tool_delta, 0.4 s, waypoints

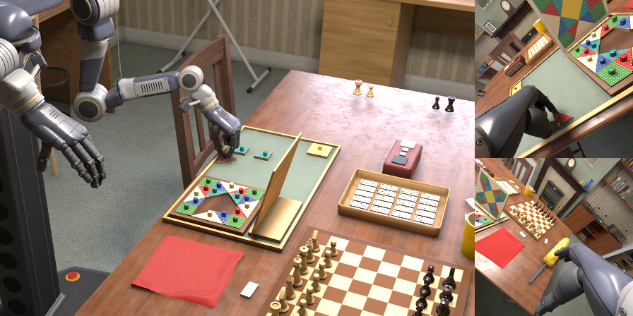R -294 662 1070, 0 100 0, 97 0 -25, 96, tips 15 -12 123, 21 106 124, 4 106 125, -13 107 122, -28 104 102. L -16 989 1708, 0 100 0, -92 0 39, 1, tips 15 -35 124, 16 -58 125, 7 -44 71, -10 -40 63, -21 -39 57. Base. Camera 1024, 1 51 86, 100 -2 0

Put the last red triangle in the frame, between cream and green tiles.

R500500500 L521488470500500500499t501494498i501506499m500500495r500499497l500499497 B500500500
